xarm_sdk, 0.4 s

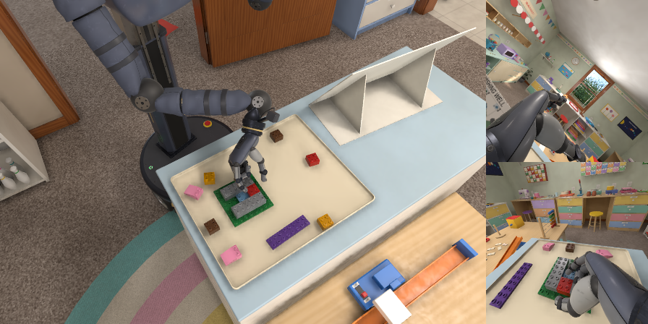R 588 -147 851, 63 -16 -76, -24 -97 0, 30, tips 15 16 124, 15 78 125, 6 43 74, -10 40 63, -22 40 57. L 484 212 1284, 52 -86 -1, -84 -51 -18, 96, tips 15 12 123, 21 -106 124, 4 -106 125, -13 -107 122, -28 -104 102. Camera 906 -482 1662, -40 38 -84, 72 70 -3
right.set_servo_cartesian([588.4, -146.5, 851.0, 179.7, -40.9, -13.8])
right.set_gripper_position(266)
right.move_thumb(15.1, 15.7, 124.1)
right.move_index(15.2, 78.1, 125.3)
right.move_middle(6.4, 43.4, 73.7)
right.move_ring(-9.7, 40.0, 62.6)
right.move_little(-21.6, 39.8, 56.6)
left.set_servo_cartesian([484.4, 212.2, 1284.1, -94.2, -79.4, -144.8])
left.set_gripper_position(850)
left.move_thumb(15.0, 12.0, 123.1)
left.move_index(21.1, -105.6, 124.2)
left.move_middle(4.0, -106.2, 125.3)
left.move_ring(-12.6, -106.9, 121.5)
left.move_little(-28.1, -104.4, 102.2)

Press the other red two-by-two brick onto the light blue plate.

right.set_servo_cartesian([596.0, -118.5, 862.7, 179.7, -40.7, 0.4])
right.set_gripper_position(255)
right.move_thumb(15.0, 16.6, 124.1)
right.move_index(15.1, 77.1, 125.3)
right.move_middle(6.7, 43.4, 73.6)
right.move_ring(-9.7, 40.1, 65.7)
right.move_little(-21.4, 39.9, 58.4)
left.set_servo_cartesian([485.0, 212.0, 1283.6, -94.2, -79.4, -144.8])
